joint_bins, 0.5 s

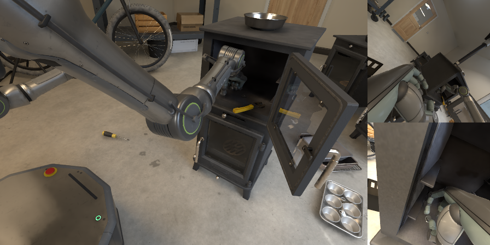R joints 35 15 70 22 -60 9, 812 -265 507, 9 21 -97, 100 -2 9, 0, tips 10 43 128, 33 66 130, 8 53 83, -12 50 73, -26 48 67. L joints 5 4 96 86 -52 14, 581 72 602, 0 -100 0, -100 0 1, 19, tips 20 -30 128, 20 -82 130, 7 -51 88, -12 -48 78, -26 -47 71. Torso joints 461. Camera 55 -580 921, 66 46 -59, 59 -81 3

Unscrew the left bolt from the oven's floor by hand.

128 128 128 128 128 128 15 138 126 128 118 130 128 128 128 128 128 128 128 128 128 128 128 128 128 128 128 128 44 128 128 128 128 128 128 128 128 128 128 128 128 128 128 128 128
